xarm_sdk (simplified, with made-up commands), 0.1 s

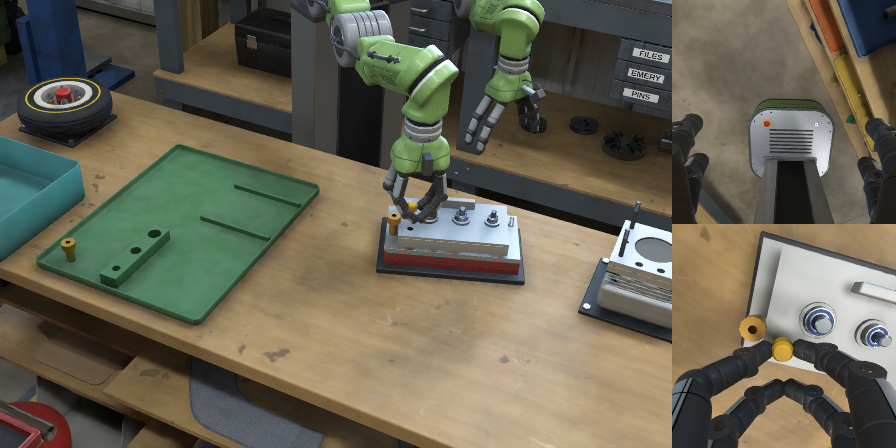R 579 -333 118, 0 0 -100, 40 92 0, 13, tips 18 -15 146, 18 14 147, -18 5 146, -18 -6 146. L 386 46 54, 0 0 -100, 0 -100 0, 126, tips 18 74 147, 18 -74 147, -18 -74 147, -18 74 147. Base. Camera 1514 -1118 984, -67 45 -60, 54 84 2
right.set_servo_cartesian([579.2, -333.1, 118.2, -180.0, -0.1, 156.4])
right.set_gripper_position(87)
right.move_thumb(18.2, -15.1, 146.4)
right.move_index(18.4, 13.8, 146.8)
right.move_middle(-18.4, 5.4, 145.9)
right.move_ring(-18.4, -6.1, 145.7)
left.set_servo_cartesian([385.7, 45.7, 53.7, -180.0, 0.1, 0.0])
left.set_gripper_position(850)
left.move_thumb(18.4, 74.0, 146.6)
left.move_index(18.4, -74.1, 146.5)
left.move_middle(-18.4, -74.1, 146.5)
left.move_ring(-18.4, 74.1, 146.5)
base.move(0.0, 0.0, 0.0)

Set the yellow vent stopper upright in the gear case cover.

right.set_servo_cartesian([586.9, -337.0, 111.1, -179.9, 0.3, 162.4])
right.set_gripper_position(0)
right.move_thumb(18.2, -7.1, 143.5)
right.move_index(18.4, 2.7, 142.0)
right.move_middle(-18.4, -4.5, 141.5)
right.move_ring(-18.4, 3.6, 141.6)
left.set_servo_cartesian([385.8, 45.7, 53.7, -179.9, 0.2, 0.0])
